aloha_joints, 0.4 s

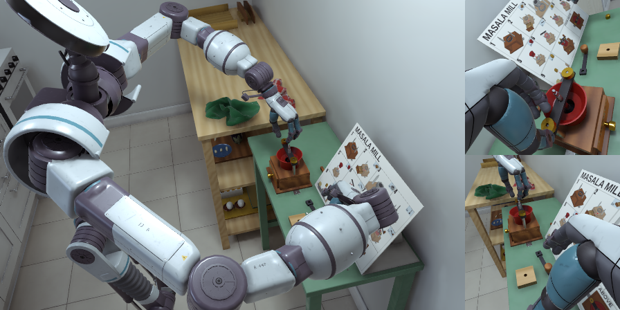R joints 79 37 -74 75 120 -74 -31, 676 -88 192, -54 19 -82, 34 94 0, 119, tips 21 -14 152, 30 130 154, 6 130 154. L joints 102 76 -110 116 72 -35 12, 590 330 170, -1 0 -100, -82 57 1, 28, tips 21 -33 153, 34 -82 155, 10 -82 155. Torso joints 542. Base. Camera 516 -917 1111, -8 77 -63, 99 2 -11
[1.774, 1.321, -1.915, 2.029, 1.265, -0.618, 0.217, 0.24, 0.021, -0.033, 0.153, 0.034, -0.082, 0.155, 0.010, -0.082, 0.155, 1.375, 0.653, -1.284, 1.317, 2.088, -1.290, -0.544, 1.00, 0.021, -0.014, 0.152, 0.030, 0.130, 0.154, 0.006, 0.130, 0.154, 0.542, 0.000, 0.000, 0.000]

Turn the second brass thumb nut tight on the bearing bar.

[1.672, 1.308, -1.835, 2.138, 0.757, -0.847, 1.032, 0.24, 0.021, -0.033, 0.153, 0.034, -0.082, 0.155, 0.010, -0.081, 0.154, 1.376, 0.653, -1.284, 1.317, 2.087, -1.290, -0.544, 1.00, 0.021, -0.014, 0.152, 0.030, 0.130, 0.154, 0.006, 0.130, 0.155, 0.542, 0.000, 0.000, 0.000]
